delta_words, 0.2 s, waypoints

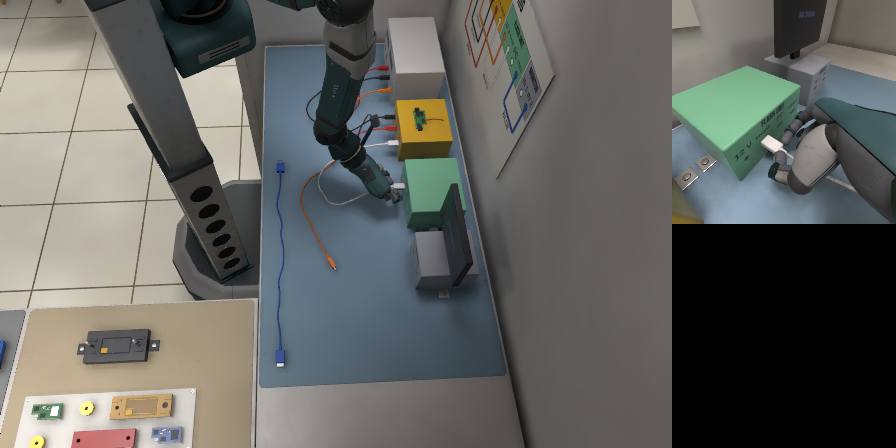R 159 1040 649, 54 80 25, 31 8 -95, 4, tips 17 32 108, 19 58 109, 7 45 63. Base. Camera 1076, 1 88 47, 100 -1 0

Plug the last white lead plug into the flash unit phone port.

R right 1 away 1 tipaway 0 open 2t500498500i500502500m500500500
